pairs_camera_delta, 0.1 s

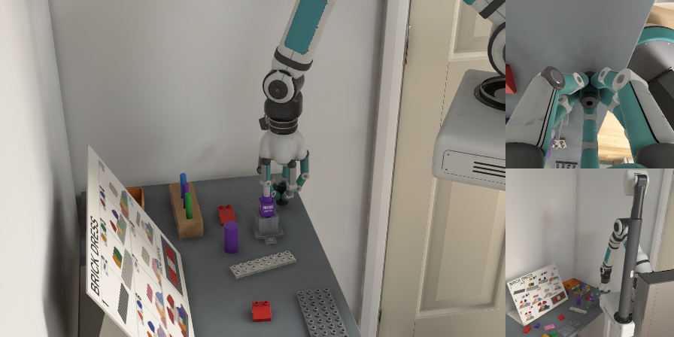R 63 48 1669, 1 87 49, 85 26 -47, 16, tips 0 -17 146, 15 -5 146, 9 13 146, -9 13 147, -15 -5 146. Base. Camera 1669, 0 -87 -50

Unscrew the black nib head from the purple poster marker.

position x=+0 y=+10 z=+5 rotation rx=+0.2 ry=-0.1 rz=+0.1 grip=-14 thumb thumb_x=+0 thumb_y=+5 thumb_z=-3 index index_x=-7 index_y=+3 index_z=-4 middle middle_x=-4 middle_y=-7 middle_z=-4 ring ring_x=+4 ring_y=-7 ring_z=-4 little little_x=+7 little_y=+3 little_z=-4 | base forward=+0 left=+0 turn_left=+0.0
